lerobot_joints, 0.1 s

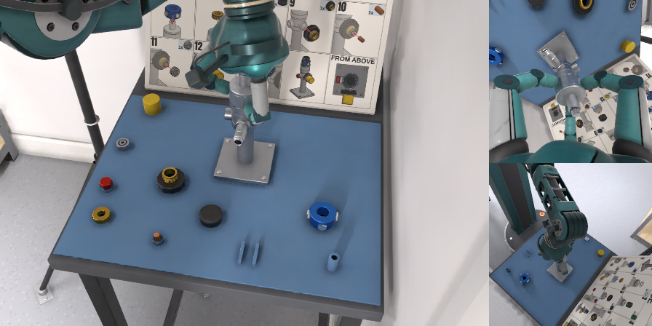R joints 24 47 43 -22 -104 -58, 558 -223 137, 21 12 -97, 83 51 24, 39, tips 0 -30 137, 22 13 135, -24 14 136. Torso joints 829. Base. Camera 14 -358 613, 65 16 -74, 23 -97 -1
{"j1.pos": 23.9, "j2.pos": 46.8, "j3.pos": 43.3, "j4.pos": -22.0, "j5.pos": -104.4, "j6.pos": -58.1, "grip.pos": 26, "thumb_x.pos": 0.0, "thumb_y.pos": -30.1, "thumb_z.pos": 136.7, "index_x.pos": 22.1, "index_y.pos": 12.7, "index_z.pos": 135.4, "middle_x.pos": -23.7, "middle_y.pos": 13.7, "middle_z.pos": 136.1, "t1.pos": 829.2, "forward.pos": 0.0, "left.pos": 0.0, "turn_left.pos": 0.0}

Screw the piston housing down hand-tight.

{"j1.pos": 24.8, "j2.pos": 48.5, "j3.pos": 39.9, "j4.pos": -13.8, "j5.pos": -110.5, "j6.pos": -34.3, "grip.pos": 16, "thumb_x.pos": 0.0, "thumb_y.pos": -19.6, "thumb_z.pos": 131.3, "index_x.pos": 8.2, "index_y.pos": 4.4, "index_z.pos": 126.2, "middle_x.pos": -8.7, "middle_y.pos": 5.2, "middle_z.pos": 125.8, "t1.pos": 829.2, "forward.pos": -0.1, "left.pos": 0.0, "turn_left.pos": 0.0}
